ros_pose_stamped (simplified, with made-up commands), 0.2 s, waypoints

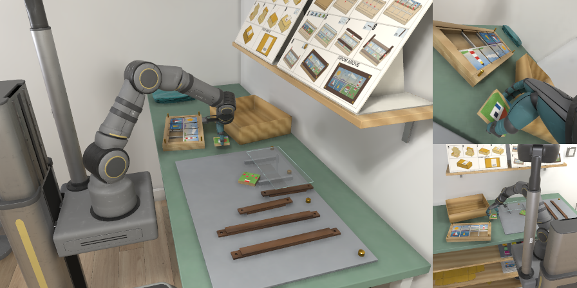R 465 266 46, 1 0 -100, 15 99 0, 53, tips 13 5 104, 18 70 105, 4 71 105. Base. Camera 183 -892 631, 20 87 -45, 97 -24 -3
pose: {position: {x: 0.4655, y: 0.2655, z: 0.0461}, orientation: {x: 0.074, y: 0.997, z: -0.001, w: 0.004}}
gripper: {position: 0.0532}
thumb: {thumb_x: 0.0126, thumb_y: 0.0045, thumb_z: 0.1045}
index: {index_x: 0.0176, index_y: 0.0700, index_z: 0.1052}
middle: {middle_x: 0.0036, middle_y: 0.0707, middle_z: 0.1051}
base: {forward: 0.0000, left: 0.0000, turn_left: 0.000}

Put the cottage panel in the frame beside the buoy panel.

pose: {position: {x: 0.4301, y: 0.3006, z: 0.0788}, orientation: {x: 0.079, y: 0.997, z: 0.006, w: 0.002}}
gripper: {position: 0.0383}
thumb: {thumb_x: 0.0136, thumb_y: 0.0196, thumb_z: 0.1036}
index: {index_x: 0.0179, index_y: 0.0607, index_z: 0.1043}
middle: {middle_x: 0.0040, middle_y: 0.0655, middle_z: 0.1046}
